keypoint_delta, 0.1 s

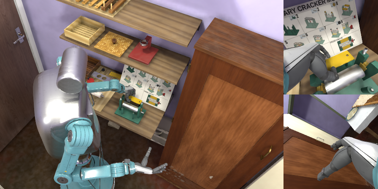R 180 1222 576, 67 -14 73, 73 31 -61, 96, tips 15 -12 123, 21 106 124, 4 106 125. L 42 1432 1129, 35 89 -28, -45 -10 -89, 25, tips 16 -20 107, 17 -73 108, 6 -46 63. Base. Camera 1534, 6 77 63, 100 -8 0

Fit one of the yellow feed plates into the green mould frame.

R500500500 L502504499505503515490501488t500488496i502513495m500500500 B500500500
